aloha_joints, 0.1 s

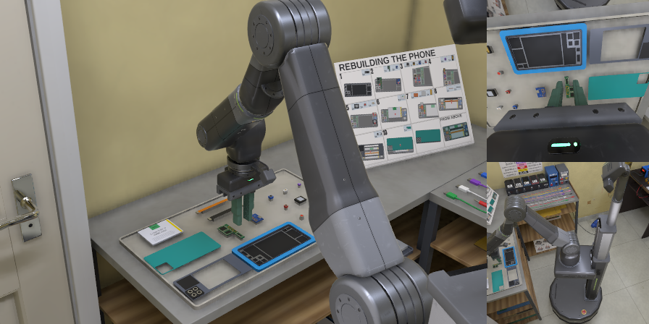R joints -12 45 86 0 49 -10, 570 46 72, 0 0 -100, -38 93 0, 19. Torso joints 503. Base. Camera -556 429 866, 83 -28 -48, -32 -95 1
[-0.216, 0.789, 1.502, 0.005, 0.853, -0.175, 0.18, 0.503, 0.000, 0.000, 0.000]

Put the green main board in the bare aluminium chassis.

[-0.214, 0.864, 1.469, 0.003, 0.804, -0.167, 0.17, 0.503, 0.000, 0.000, 0.000]
